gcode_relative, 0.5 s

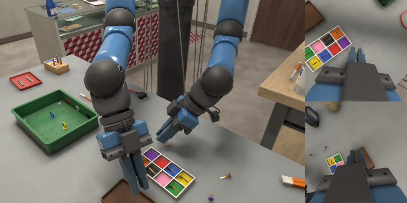R 769 -136 98, 49 30 -82, 52 -86 0, 10. L 565 -79 40, 0 -57 -82, -100 -1 0, 10. Camera 1058 -110 503, -82 0 -57, 0 100 1

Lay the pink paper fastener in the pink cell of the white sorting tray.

T2 G91 G1 X-0.7 Y1.2 Z-6.6
